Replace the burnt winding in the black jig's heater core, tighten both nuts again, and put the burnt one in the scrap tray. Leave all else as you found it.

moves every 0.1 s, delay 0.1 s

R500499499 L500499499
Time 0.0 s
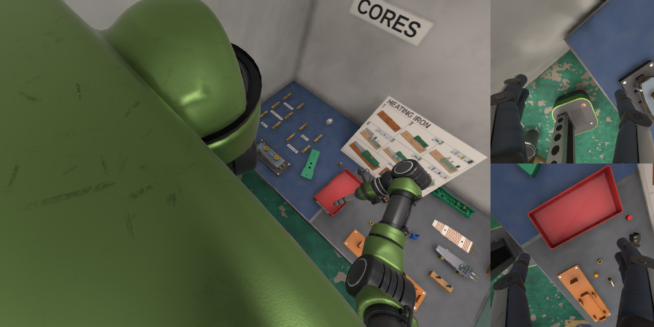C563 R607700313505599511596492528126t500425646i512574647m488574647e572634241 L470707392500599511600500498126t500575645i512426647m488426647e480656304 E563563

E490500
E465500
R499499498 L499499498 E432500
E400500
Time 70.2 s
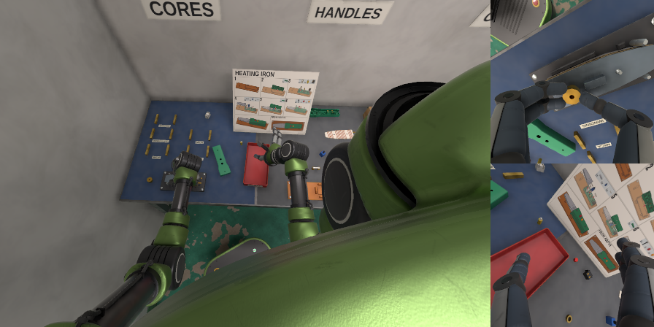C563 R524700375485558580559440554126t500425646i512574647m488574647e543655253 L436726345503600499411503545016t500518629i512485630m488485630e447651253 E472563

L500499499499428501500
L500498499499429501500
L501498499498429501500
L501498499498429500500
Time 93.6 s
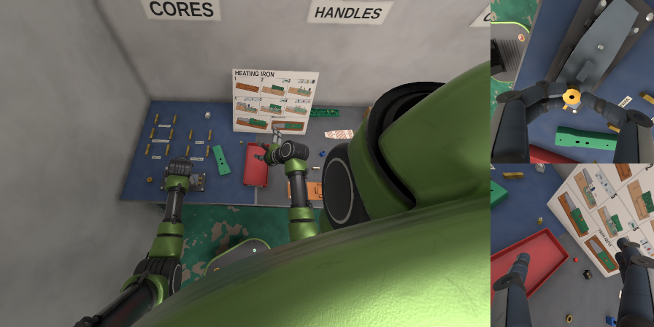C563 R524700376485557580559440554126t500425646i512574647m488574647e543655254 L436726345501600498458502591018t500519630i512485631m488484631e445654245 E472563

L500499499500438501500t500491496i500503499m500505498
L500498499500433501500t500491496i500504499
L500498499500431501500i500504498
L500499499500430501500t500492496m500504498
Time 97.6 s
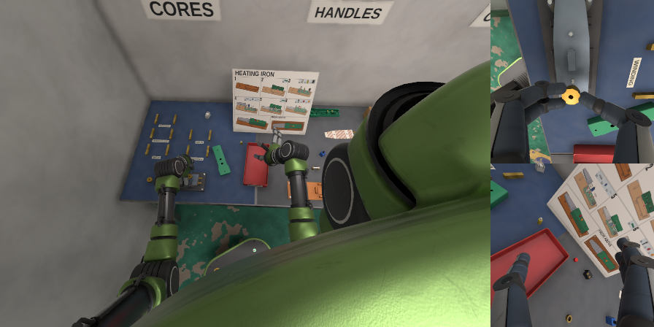C563 R524700376485557580559440554126t500425646i512574647m488574647e543655254 L439721344500600499519501598015t500516629i512484631m488485630e443654242 E472563

L559501490500514500500
L555510490500513500500t500497499i500504498m500505497
L545519492500511500500
L528527494
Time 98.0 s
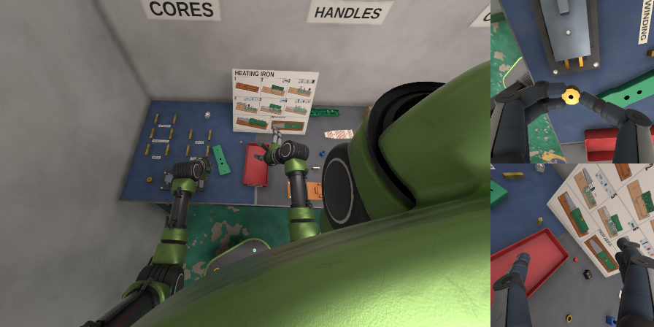C563 R523700376485557580559440554126t500425646i512574647m488574647e542655254 L457722341499600499533502594015t500517629i512484631m488485630e446655240 E472563

L514531497
L504529498t500496498
L501524499t500495498i500505498
L500515498t500494497m500506496
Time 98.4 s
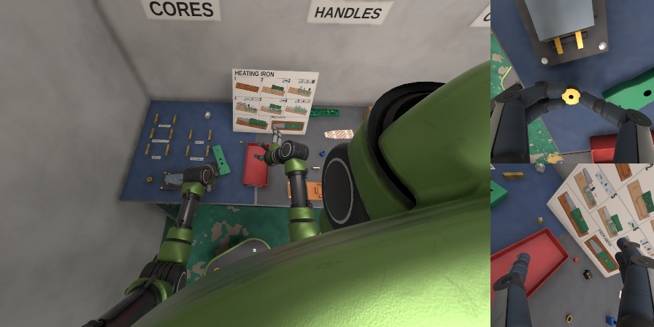C563 R524700376485558580559440554126t500425646i512574647m488574647e543655254 L462733340499600498537502593015t500517629i512484631m488485630e448654241 E472563

L500508499t500497498i500504498m500505497
hold
Lt500497499
Lm500504498
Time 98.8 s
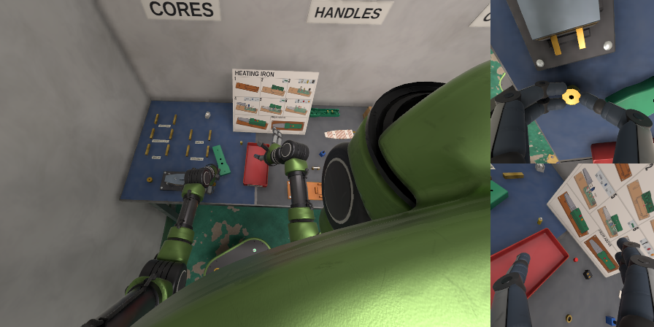C563 R524700376485557580559440554126t500425646i512574647m488574647e542655254 L462736340499600498537502593016t500517629i512484631m488485629e448654243 E472563

hold
hold
Lt500498499i500502499m500502499
Lt500500499i500501500m500501500
Lt500502500i500498500m500498500
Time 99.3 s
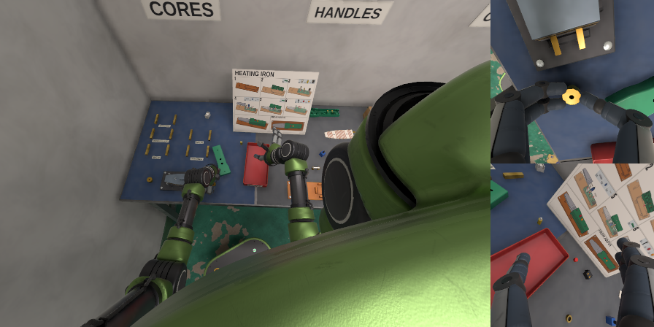C563 R523700376485557580559440554126t500425646i512574647m488574647e542655254 L462736340499600498537502593016t500518630i512484630m488485629e448654243 E472563

Lt500503500i500497500m500497500
Lt500504500i500495500m500495500
Lt500506500i500493500m500493500
Lm500494501
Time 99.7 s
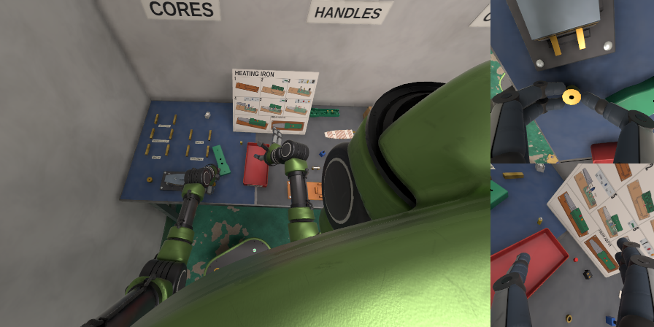C563 R524700376485557580559440554126t500425646i512574647m488574647e542655254 L462736340499600498537502593021t500521630i512482631m488483630e448654243 E472563

Lt500503500
hold
hold
L500494499m500499500
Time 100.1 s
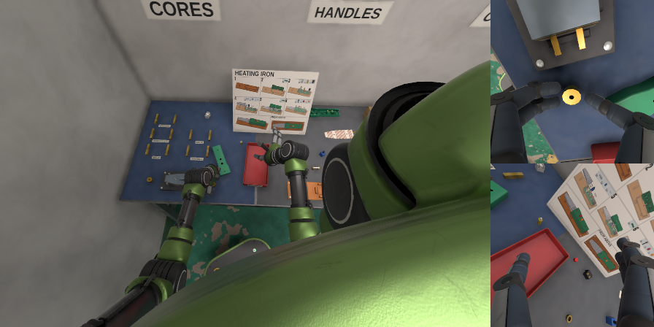C563 R524700376485557580559440554126t500425646i512574647m488574647e542655254 L462736340499600498537502593032t500525630i512476631m488477630e448654243 E472563

L500485499
L500472499
L500459499
L499460498
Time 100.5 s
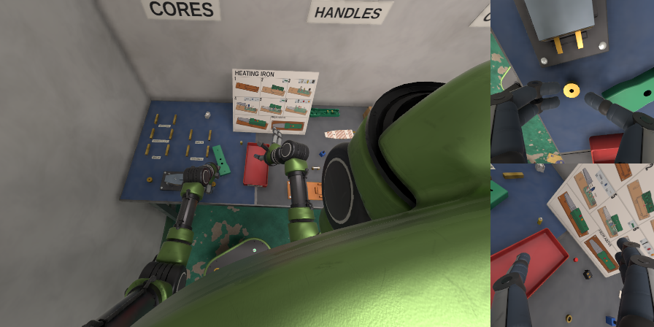C563 R524700376485557580559440554126t500425646i512574647m488574647e542655254 L462730340499600499537501593032t500525630i512476631m488476630e448654241 E472563

L499473498
hold
hold
hold
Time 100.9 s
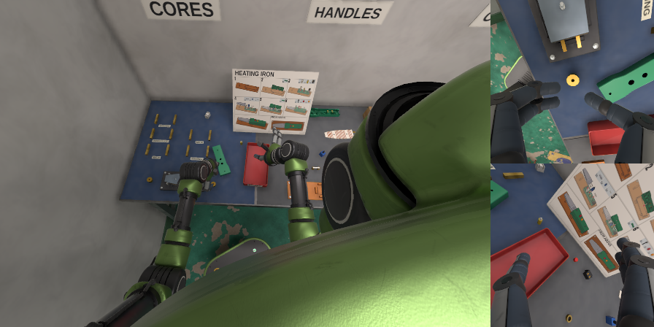C563 R524700376485557580559440554126t500425646i512574647m488574647e542655254 L462722340499600499537502593032t500525630i512476631m488476630e447655239 E472563

hold
hold
Lt500502502i500498502m500498502
Lt500513511i500487511m500488511
Lt500531517i500469517m500469517
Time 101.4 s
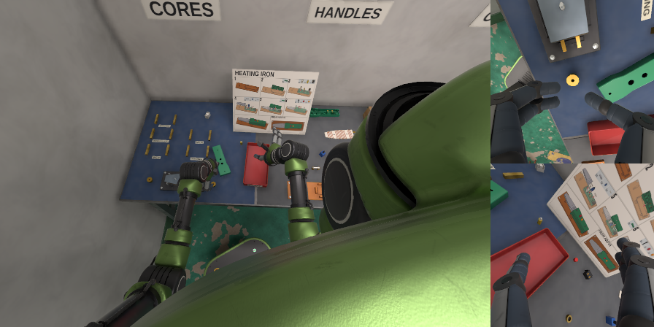C563 R524700376485557580559440554126t500425646i512574647m488574647e542655254 L462721340499600498537502593034t500526631i512475632m488475632e447655239 E472563

Lt500542514i500461514m500462514
Lt500536506i500467506m500467506
Lm500481501
Lt500509498i500488498m500487498
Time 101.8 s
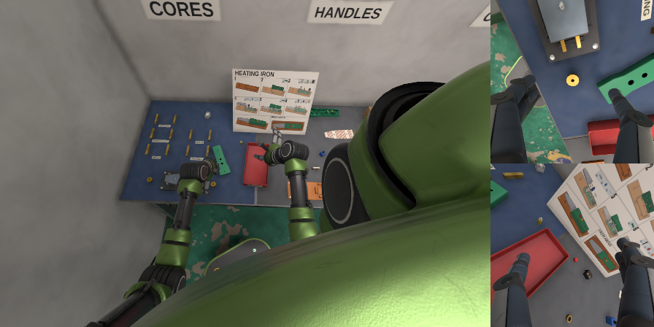C563 R524700376485557580559440554126t500425646i512574647m488574647e543655254 L462722340499600498537502593118t500569647i512435648m488435648e447655239 E472563

Li500493499m500493499
hold
L497499499t500492500i500509500m500509500
L493499500500498500500t500488500i500512500m500512500
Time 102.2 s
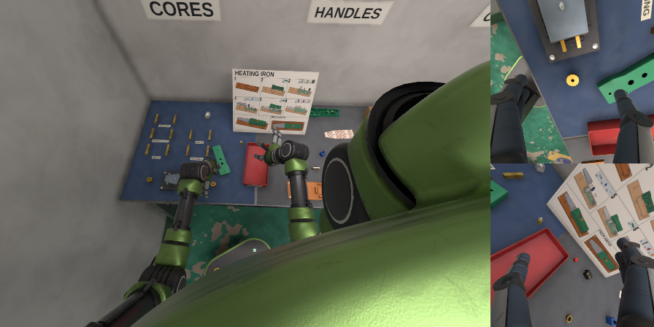C563 R524700376485557580559440554126t500425646i512574647m488574647e543655254 L462721340499600498537502593126t500574645i512426647m488426646e447655239 E472563

L486499501500496500500t500488500i500511500m500511500
L479499502500494500500t500489499i500510499m500510499
L474499503500493500500t500489500i500511500m500511500
L471499503500492500500t500488500i500511500m500511500
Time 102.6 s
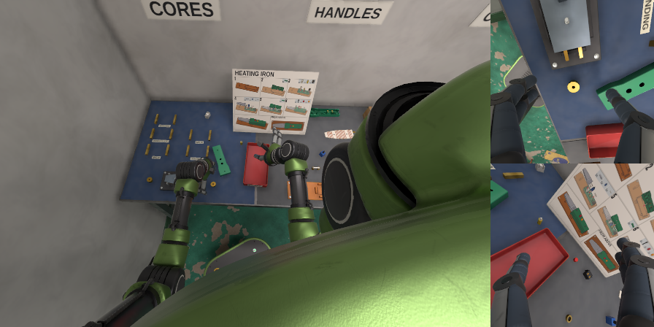C563 R523700376485557580559440554126t500425646i512574647m488574647e542655254 L457721341500600498533502594101t500559645i512441647m488442647e447655240 E472563

L471499502500492500500t500488500i500512500m500512500
L471499502501492500500t500488500i500511500m500512500
L471499502501492500500t500495500i500505500m500505500
L471500503500492500500t500496500i500503500m500503500
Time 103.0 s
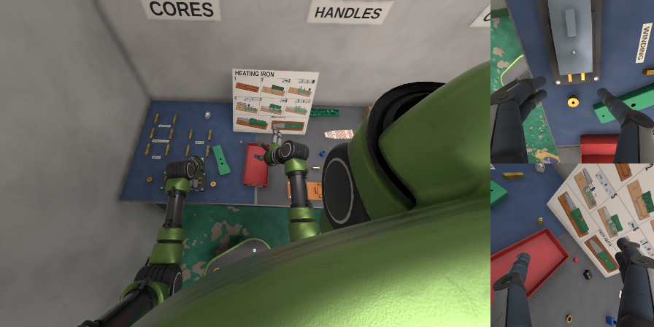C563 R524700376485557580559440554126t500425646i512574647m488574647e543655254 L447721342500600499524501597073t500545646i512455647m488455647e445655240 E472563

L471500503500492501500t500497500i500503500m500503500
L471500503500492501500t500496500i500505500m500505500
L472500502500492501500t500499500i500501500m500501500
L472499502500492500500t500494500i500504500m500504500
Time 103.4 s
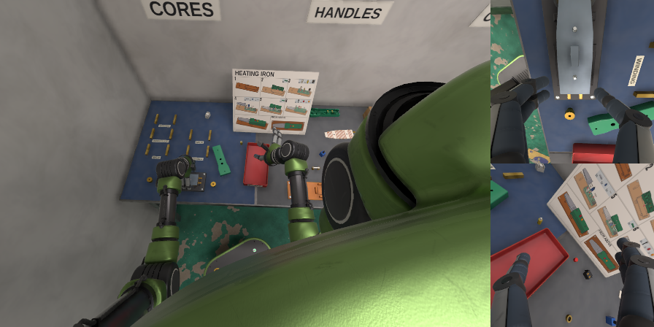C563 R524700376485557580559440554126t500425646i512574647m488574647e543655254 L438721344500600499514501599066t500542646i512458647m488459647e443654241 E472563

L473501502500493500500t500499500i500502500m500502500
L475505502500493500500t500496500i500504500m500504500
L480510501t500502500i500501500m500501500
L488512501500497500500
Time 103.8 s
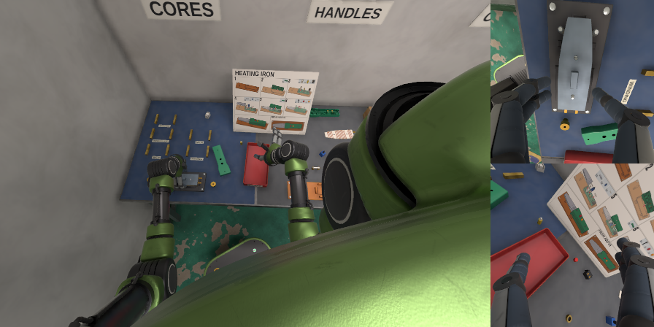C563 R524700376485557580559440554126t500425646i512574647m488574647e543655254 L429722345500600498506502600061t500539646i512461647m488461647e442654243 E472563

L494512500t500502500m500499500
L498509499
L500508499
L500507499
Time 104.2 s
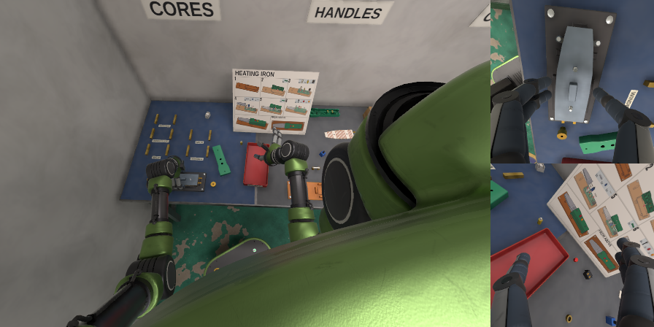C563 R524700376485557580559440554126t500425646i512574647m488574647e543655254 L426726345500600498504502600062t500541646i512461647m488461647e441653245 E472563

L500507499
L500505500
L500503499
hold
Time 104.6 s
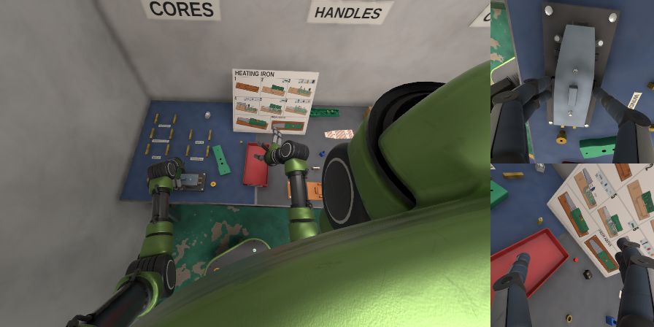C563 R524700376485557580559440554126t500425646i512574647m488574647e543655254 L426729345500600498504502600062t500541646i512461647m488461647e441653245 E472563

hold
L500500499
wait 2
Rt500504500i500496500m500496500 Lt500496500i500504500m500504500
Rt500512500i500488500m500488500 Lt500495500i500505500m500505500
Lt500495500i500505500m500505500
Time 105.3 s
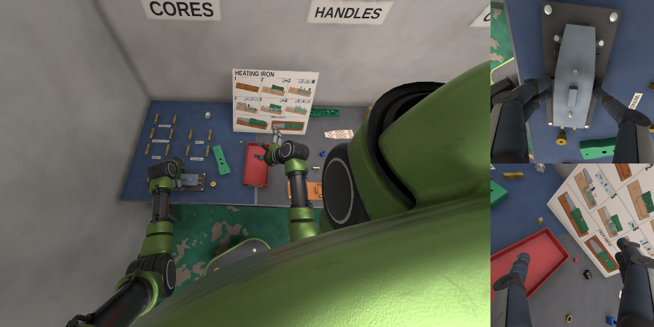C563 R524700376485557580559440554126t500426646i512573647m488573647e543655254 L426729345500600498504502600062t500540646i512461647m488461647e441653245 E472563

Rt500511499i500489499m500489499 Lt500495500i500505500m500505500
Rt500511499i500489499m500489499 Lt500495500i500505500m500505500
Rt500511500i500489500m500489500 Lt500500499i500505500m500501500
Rt500512500i500488500m500488500 Lt500498499i500502499m500502499
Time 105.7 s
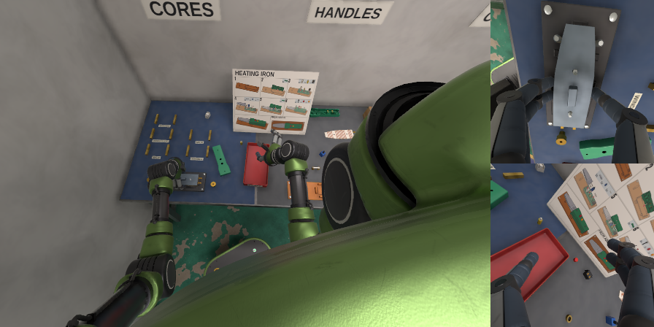C563 R524700376485557580559440554101t500440645i512558647m488558647e543655254 L426729345500600498504502600053t500536646i512466647m488466647e441653245 E472563

Rt500513500i500487500m500487500 Lt500494499i500505499m500505499
Rt500512500i500488500m500488500 Lt500489498i500507498m500507498
Rt500502500i500498500m500498500 Lt500489498i500508499m500508499
Rt500506500i500495500m500495500
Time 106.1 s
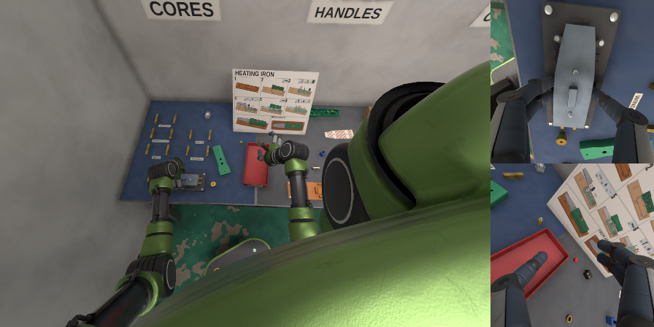C563 R524700376485557580559440554071t500455645i512543646m488543646e543655254 L426729345500600498504502600051t500535645i512467647m488466646e441653246 E472563

Rt500501500i500499500m500499500
Rt500506500i500495500m500495500
Rt500502500i500498500m500498500
Rt500504500i500497500m500497500
Rt500501500i500499500m500499500
R499499498500499499500t500499500
R492500496500494493500t500499500
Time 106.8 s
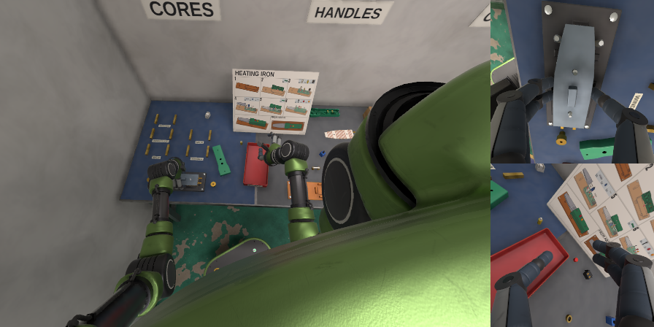C563 R524700376485557580559440554060t500462646i512538647m488538647e543655254 L426729345500600498504502600051t500534645i512467647m488466647e441653246 E472563

R482500494500487485500
R470501490501478476500
R461501487502471470500
R455502484505465468500
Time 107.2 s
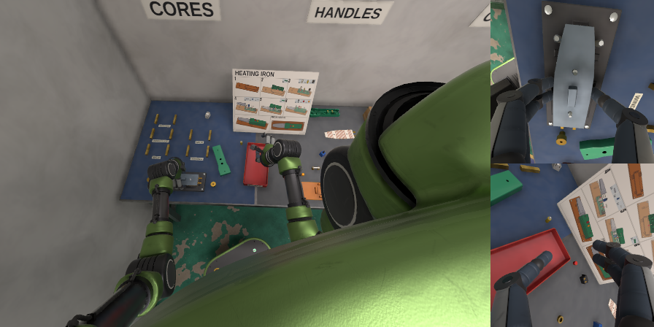C563 R517701374483560578537430562061t500461645i512538647m488538647e544655255 L426729345500600498504502600051t500534645i512467647m488466647e441653246 E472563

R453502484509462469500
R452502483513460471500 L501498499
R452502483515459473500 L501497499
R451502483517459474500 L501495499501500500500
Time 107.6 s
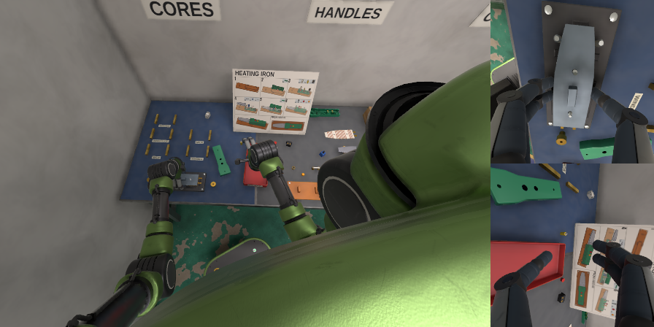C563 R501702368471560575481420557061t500461645i512538647m488538647e549656258 L426729345500600498504502600051t500534645i512467647m488466647e441653245 E472563

R452503483517460473500 L500491499
R451503483518461473500 L500486499
R451504483519462472500 L499482499
R451505483520462472500 L498475500
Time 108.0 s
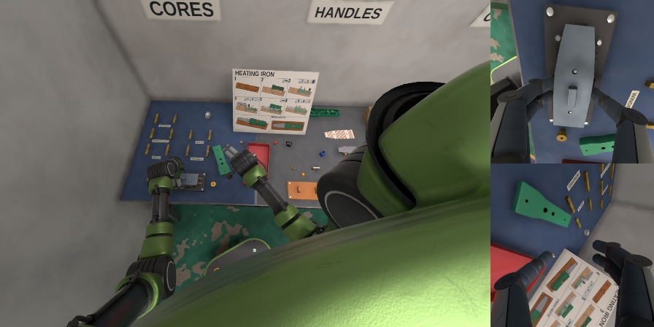C563 R484703363456557569437426521061t500461645i512538647m488538647e552656260 L426726345500600499504501600050t500534645i512467647m488466647e441653244 E472563

R450507483521462472500 L493470500
R450508483522462473500 L479473503
R450509483522463473500 L464481505
R451509483519463471500 L451488508
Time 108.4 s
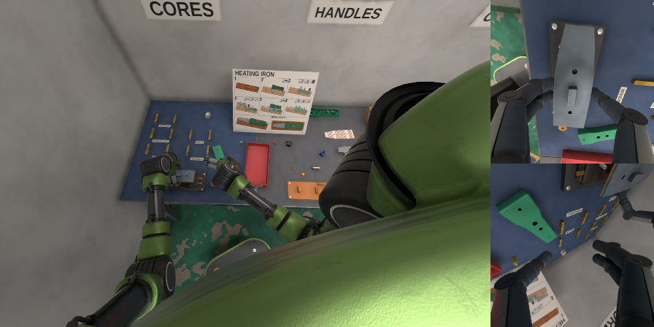C563 R466705357446558561417452472061t500461645i512538647m488538647e551656266 L422718346500600499504501600050t500534645i512467647m488466647e440654244 E472563

R451509485515464468500 L446492509
R454508486509465465500 L444494509
R456507487504466463500 L444495509
R459506488499467462500 L444495509
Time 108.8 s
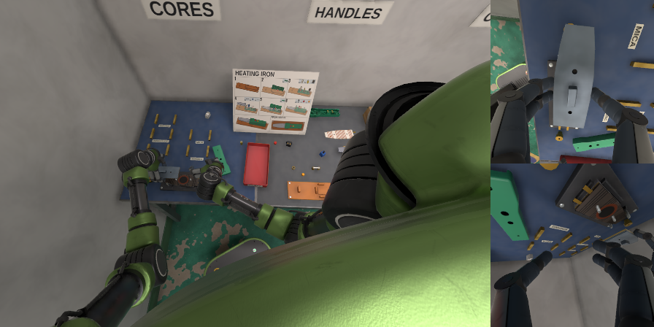C563 R450709352447570547427490432061t500461645i512538647m488538647e544657271 L405716349501600499504501600050t500534645i512467647m488466647e435651250 E472563

R461506489495467462500 L445495508
R463508489490467462500 L452495507
R464512490486466463500 L462495505
R464518491483466465500 L477496503
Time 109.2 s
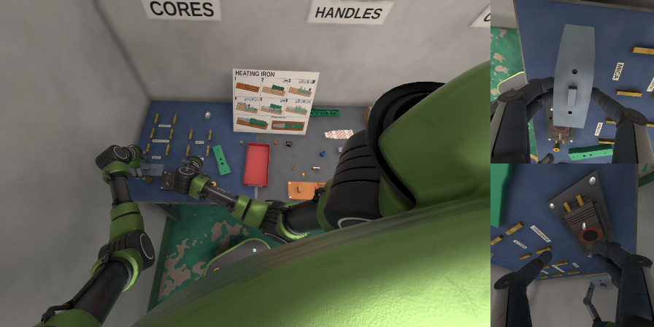C563 R437713348469592525459511410061t500461645i512538647m488538647e527655279 L387715352501600499504501600050t500534645i512467647m488466647e426646258 E472563

R467522492481468468500
R477520494485477478500
R489516496491487488500
R499510497
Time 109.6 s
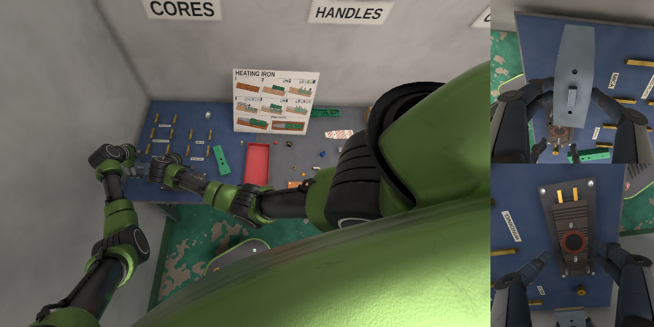C563 R427720345498600500494500400061t500461645i512538647m488538647e506647290 L383715352501600499504501600050t500534645i512467647m488466647e424644260 E472563

hold
hold
hold
hold
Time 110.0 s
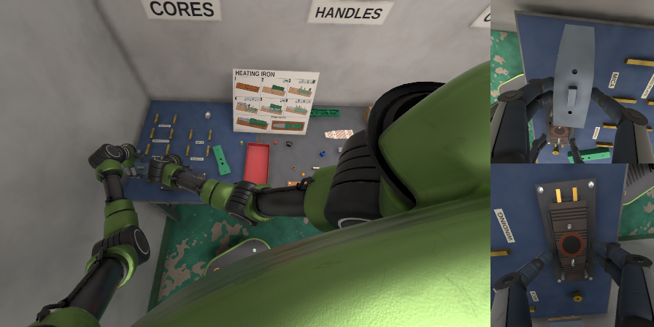C563 R427722345500600499496499400061t500461645i512538647m488538647e502645291 L383715352500600499504501600050t500534645i512467647m488466647e423645260 E472563

hold
L501498500
hold
hold
hold
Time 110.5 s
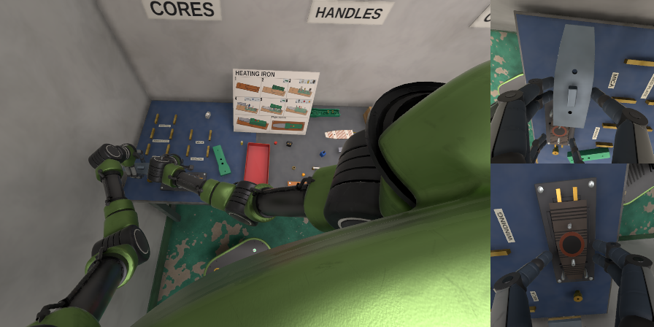C563 R427722345500600499496499400061t500461645i512538647m488538647e502645291 L383715352500600499504501600050t500534645i512467647m488466647e423644260 E472563

hold
L502498500
hold
hold
L502497500
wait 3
L501498499
hold
hold
R501503499
R502508499
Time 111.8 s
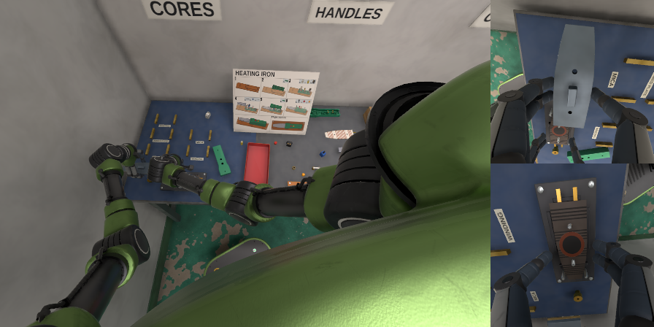C563 R427722345500600499496499400061t500461645i512538647m488538647e502645291 L383715353500600499504501600050t500534645i512467647m488466647e424644260 E472563

R502513499 Lt500491499i500508498m500509498
R502516499
R502516500
R502513500
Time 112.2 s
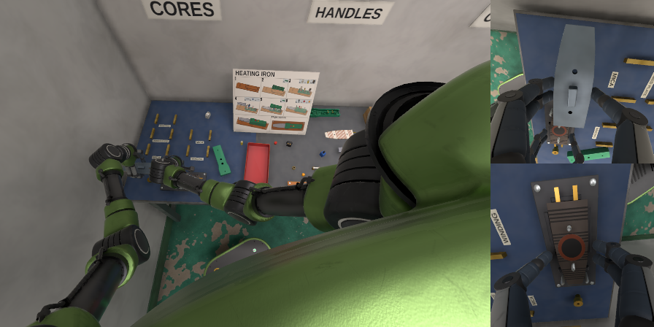C563 R427726345500600499496499400061t500461645i512538647m488538647e501645292 L383715353500600499504501600050t500535645i512468647m488467646e424644260 E472563

R501509500
hold
hold
hold
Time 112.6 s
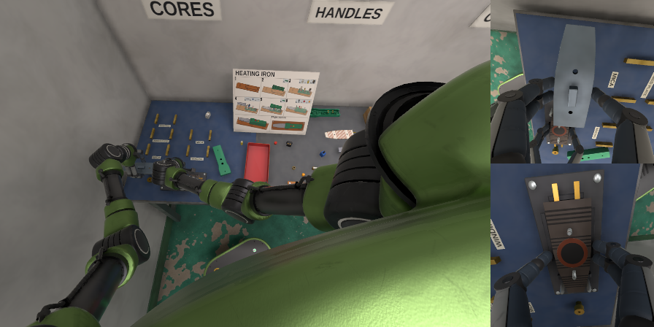C563 R427730345500600499496499400061t500461645i512538647m488538647e500644292 L383715353500600499504501600050t500535645i512468646m488467646e424644260 E472563

Ri500496500m500496500
Ri500495500m500495500
hold
Rt500503500i500499500m500499500
Rt500507499i500497499m500497499
hold
Rt500507499i500495499m500495499
R502501499t500507500i500494500m500494500
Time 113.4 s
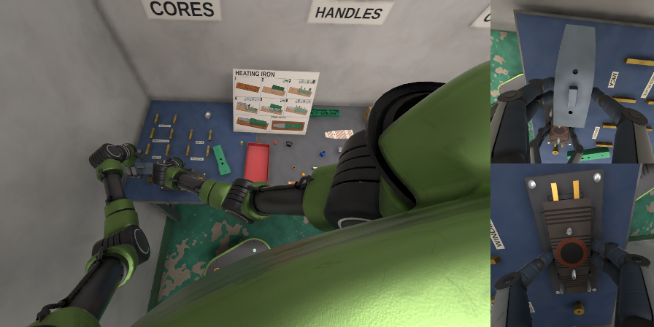C563 R427730345500600499496499400055t500464645i512535646m488535646e500644292 L383715353500600499504501600050t500535645i512468646m488467646e423644261 E472563

hold
Rt500507499i500493499m500493499
Rt500508499i500492499m500492499
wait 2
R502501499
R502499499
R502496499
R502492499
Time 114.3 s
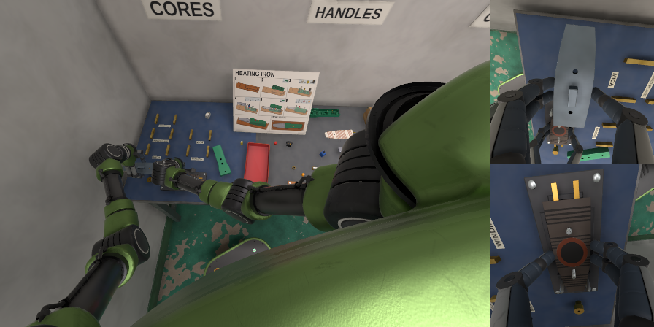C563 R427729345500600499496499400052t500465645i512534646m488534646e500644292 L383715353500600499504501600050t500535645i512468646m488467646e423644261 E472563

R501488499
R502483500500501500500
R510474502501504500500
R521467505501509500500
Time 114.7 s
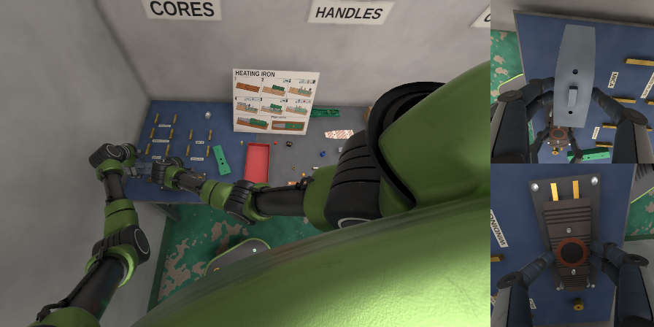C563 R427726344500600499496499400051t500465645i512534646m488533646e502645291 L383715352500600499504501600050t500535645i512468646m488467646e424644260 E472563

R539472509501518500500
R555482513501525500500
R566493516500531500500
R569498517500533500500
